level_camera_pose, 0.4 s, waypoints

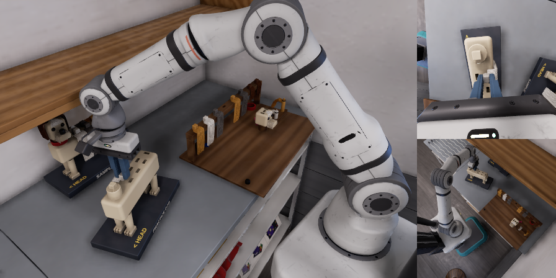R -232 520 560, 0 100 0, -95 0 30, 13. Base. Camera 699, -1 60 80, 100 2 0
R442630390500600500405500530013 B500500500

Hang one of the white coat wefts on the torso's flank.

R442630390500600500405500530028
